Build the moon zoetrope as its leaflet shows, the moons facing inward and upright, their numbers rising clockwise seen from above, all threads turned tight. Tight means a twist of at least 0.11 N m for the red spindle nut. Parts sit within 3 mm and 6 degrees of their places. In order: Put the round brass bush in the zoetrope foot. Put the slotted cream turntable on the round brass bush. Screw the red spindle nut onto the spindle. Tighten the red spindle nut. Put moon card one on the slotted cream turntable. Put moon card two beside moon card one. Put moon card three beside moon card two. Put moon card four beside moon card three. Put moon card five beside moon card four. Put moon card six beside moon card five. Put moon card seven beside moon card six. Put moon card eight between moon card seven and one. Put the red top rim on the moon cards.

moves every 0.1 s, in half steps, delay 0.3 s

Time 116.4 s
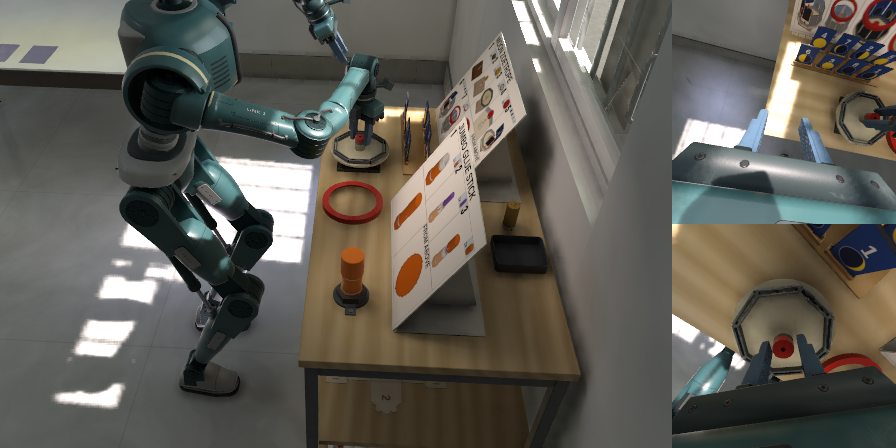C542 R518756620500600500583500444035e488704551 L508725678550587497495500400044e436682740

R500500500500384500500e502494500
R500500500500382500500
R500500500498384500500
R502500500498384498500
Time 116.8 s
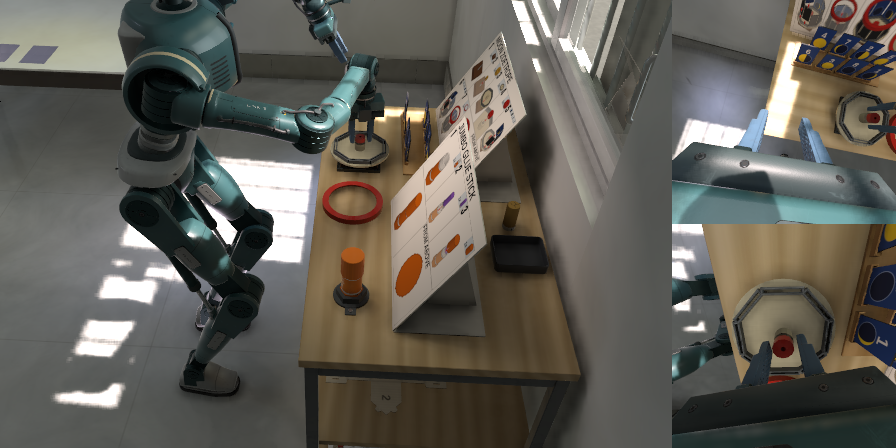C542 R518756620500600500596500527035e489700551 L508725678550587497495500400044e436682740

R500500500500382500500
R500500500500382500500
R500498500500384500500
R500500500500384500500
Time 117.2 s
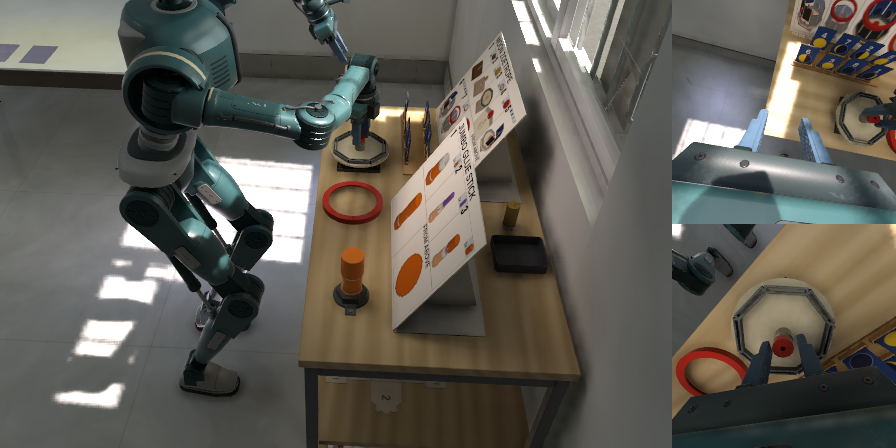C542 R519756620500600500542500591035e489698551 L508725678550587497495500400044e436682740

R500500500500384500500
R500500500498398500488
R500500500500480500500
R500500500500568500500
